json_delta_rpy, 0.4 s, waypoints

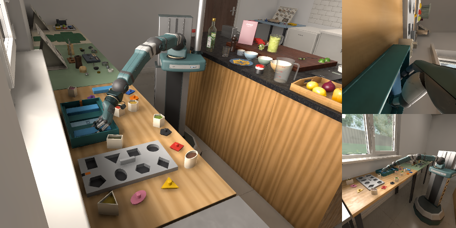R 775 -468 29, 16 -73 -67, 97 23 -2, 31, tips 15 15 124, 16 78 126, 6 45 62. Base. Camera 1735 -276 643, -87 14 -48, 13 99 5

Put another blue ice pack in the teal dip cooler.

{"arm": {"position": {"x": 0.0, "y": 0.1, "z": 0.2}, "rotation": {"roll": -0.1, "pitch": 0.1, "yaw": 0.0}, "grip": 0.42, "thumb": {"thumb_x": -0.9, "thumb_y": -7.0, "thumb_z": 0.1}, "index": {"index_x": -0.1, "index_y": 6.8, "index_z": 0.0}, "middle": {"middle_x": 0.0, "middle_y": -1.0, "middle_z": 5.0}}, "base": {"forward": 0.2, "left": 0.0, "turn_left": 0.0}}
